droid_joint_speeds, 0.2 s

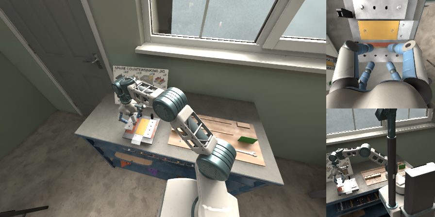R joints -10 -56 48 59 0 73 -68, 428 489 105, 0 0 -100, -70 71 0, 59, tips 0 -39 157, 39 0 157, 0 39 157, -39 0 157. Torso joints 577. Base. Camera 17 183 727, 65 16 -74, 24 -97 0

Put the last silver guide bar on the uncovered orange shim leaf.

[0.00, -0.02, 0.13, 0.07, 0.01, -0.20, 0.01, 0.73, 0.000, 0.000, 0.000, 0.000, 0.000, 0.000, 0.000, 0.000, 0.000, 0.000, 0.000, 0.000, 0.000, 0.000, 0.000, 0.00]
